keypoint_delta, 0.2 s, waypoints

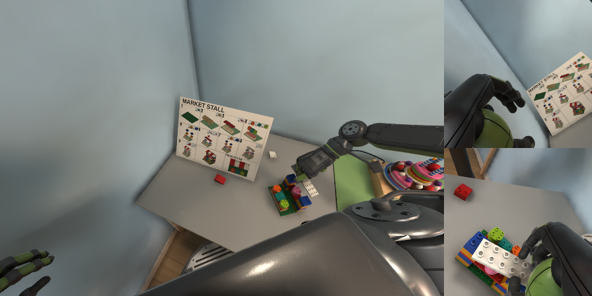R 308 512 263, 0 100 0, -93 0 -36, 16, tips 17 25 107, 17 67 108, 6 45 63, -10 43 56, -22 42 51. L -344 365 -5, 33 64 69, -29 77 -57, 42, tips 15 -18 124, 24 -76 126, 6 -75 125, -10 -40 66, -21 -39 59. Base. Head -19 51. Camera 636, 0 77 63, 100 0 0

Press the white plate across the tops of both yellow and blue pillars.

R493512483485500491512500509t500504497i501493497m500499500r500499500l501499501 L500500501501500498500500499t500500500i500499500m500500500r500500500l500500499 B501500500
